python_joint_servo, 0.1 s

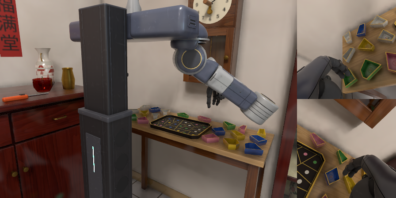R joints 53 57 -81 120 30 -92 58, 462 -170 195, 4 3 -100, 99 -11 3, 53, tips 15 13 124, 24 78 125, 6 82 125, -10 40 66, -22 39 60. L joints 90 11 -43 129 23 -101 -14, 331 395 163, 0 -1 -100, -94 -33 1, 52, tips 15 -13 124, 24 -78 125, 6 -82 125, -10 -40 66, -22 -39 60. Torso joints 597. Base. Camera -550 -532 452, 77 60 -22, 62 -79 1
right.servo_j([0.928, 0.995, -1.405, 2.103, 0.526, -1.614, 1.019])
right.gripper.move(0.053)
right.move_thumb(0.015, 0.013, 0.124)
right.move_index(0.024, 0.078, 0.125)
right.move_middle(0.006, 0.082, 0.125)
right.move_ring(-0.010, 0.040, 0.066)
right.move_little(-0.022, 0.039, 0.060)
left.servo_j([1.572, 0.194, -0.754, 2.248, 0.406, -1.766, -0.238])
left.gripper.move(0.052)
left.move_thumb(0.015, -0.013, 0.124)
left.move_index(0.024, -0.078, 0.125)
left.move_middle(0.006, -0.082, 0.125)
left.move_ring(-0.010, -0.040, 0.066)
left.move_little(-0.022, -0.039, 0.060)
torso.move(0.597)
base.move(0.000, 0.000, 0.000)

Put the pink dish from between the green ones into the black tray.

right.servo_j([0.849, 0.966, -1.416, 2.031, 0.433, -1.597, 1.096])
right.gripper.move(0.034)
right.move_thumb(0.015, 0.023, 0.124)
right.move_index(0.024, 0.066, 0.125)
right.move_middle(0.006, 0.070, 0.125)
right.move_ring(-0.010, 0.040, 0.067)
left.servo_j([1.535, 0.154, -0.772, 2.229, 0.252, -1.695, -0.120])
left.gripper.move(0.033)
left.move_thumb(0.015, -0.023, 0.124)
left.move_index(0.024, -0.066, 0.125)
left.move_middle(0.006, -0.070, 0.125)
left.move_little(-0.021, -0.039, 0.060)
